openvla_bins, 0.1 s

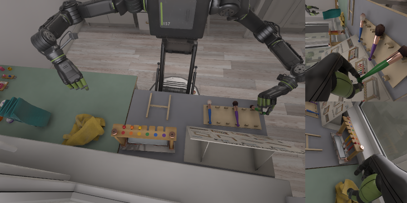R -313 -76 737, 9 49 87, 64 64 -43, 22, tips 15 21 124, 15 72 125, 7 44 74, -10 40 66, -21 39 60. L 544 52 788, -5 97 22, 99 8 -13, 4, tips 15 -32 124, 16 -57 126, 7 -45 63, -10 -42 55, -22 -42 51. Base. Camera 871, -8 -49 -87

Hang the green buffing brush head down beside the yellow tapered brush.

128 128 128 128 128 128 58 128 128 128 128 128 128 128 128 128 128 128 128 128 128 128 128 121 126 114 127 130 0 128 128 128 128 128 128 128 128 128 128 128 128 128 128 128 128 128 128
